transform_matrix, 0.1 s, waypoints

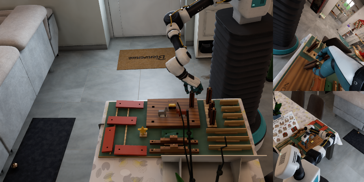R 334 -473 152, 2 -1 -100, 27 96 -1, 33, tips 15 22 124, 24 70 125, 7 71 125, -10 40 64, -22 39 58. Base. Camera 1486 -908 1254, -75 8 -66, 18 98 -9
matrix: -0.963 0.268 0.016 0.334 0.268 0.963 -0.011 -0.473 -0.018 -0.006 -1.000 0.152; gripper: 0.033; thumb: 0.015 0.022 0.124; index: 0.024 0.070 0.125; middle: 0.007 0.071 0.125; ring: -0.010 0.040 0.064; little: -0.022 0.039 0.058
base: 0.000 0.000 0.000

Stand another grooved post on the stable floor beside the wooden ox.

matrix: -0.966 0.260 0.018 0.334 0.260 0.966 -0.003 -0.472 -0.018 0.001 -1.000 0.192; thumb: 0.015 0.023 0.124; index: 0.024 0.071 0.125; middle: 0.006 0.071 0.125; ring: -0.010 0.040 0.065; little: -0.022 0.039 0.059
base: 0.000 0.000 0.001
